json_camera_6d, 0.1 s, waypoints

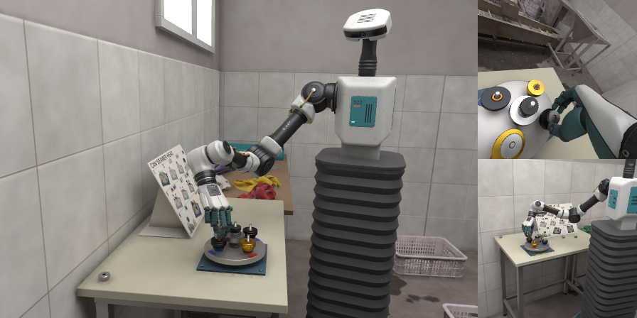R -59 211 1075, -3 98 20, 49 19 -85, 26, tips 15 26 125, 24 67 125, 6 67 126, -10 41 66, -21 39 60. Base. Camera 1379, 2 -98 -20
{"arm": {"position": [-0.059, 0.211, 1.075], "rotation": [0.870, -0.077, 0.487, 0.492, 0.190, -0.850], "gripper": 0.026, "thumb": [0.015, 0.026, 0.125], "index": [0.024, 0.067, 0.125], "middle": [0.006, 0.067, 0.126], "ring": [-0.010, 0.041, 0.066], "little": [-0.021, 0.039, 0.060]}, "base": [0.000, 0.000, 0.000]}

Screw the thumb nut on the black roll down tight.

{"arm": {"position": [-0.059, 0.216, 1.075], "rotation": [0.501, -0.161, 0.850, 0.865, 0.115, -0.489], "gripper": 0.010, "thumb": [0.015, 0.033, 0.123], "index": [0.024, 0.064, 0.125], "middle": [0.006, 0.064, 0.124], "ring": [-0.010, 0.040, 0.064], "little": [-0.021, 0.039, 0.058]}, "base": [0.000, 0.000, 0.000]}
